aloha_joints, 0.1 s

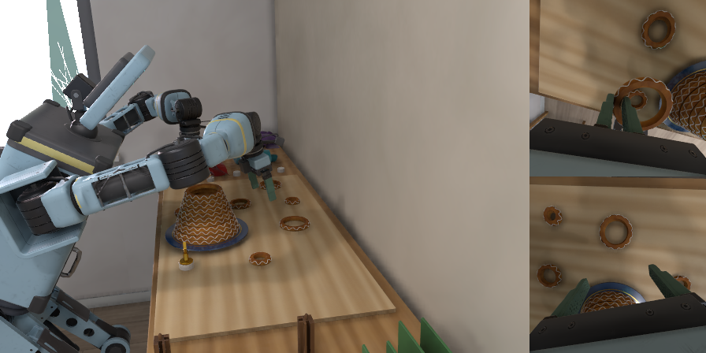R joints 137 11 -96 73 -83 82 45, 610 -16 144, 22 8 -97, 29 -96 -1, 104. L joints 145 59 -98 123 -72 94 70, 413 258 140, 0 0 -100, 11 -99 0, 16. Torso joints 357. Base. Camera 410 -1366 652, 14 94 -32, 99 -16 -4
[2.538, 1.025, -1.714, 2.147, -1.255, 1.641, 1.229, 0.14, 2.383, 0.194, -1.670, 1.276, -1.454, 1.438, 0.787, 0.95, 0.357, 0.000, 0.000, 0.000]

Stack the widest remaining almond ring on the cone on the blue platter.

[2.575, 0.865, -1.691, 2.081, -1.186, 1.633, 1.252, 0.10, 2.310, 0.143, -1.699, 1.147, -1.542, 1.313, 0.682, 0.95, 0.358, 0.000, 0.000, 0.000]
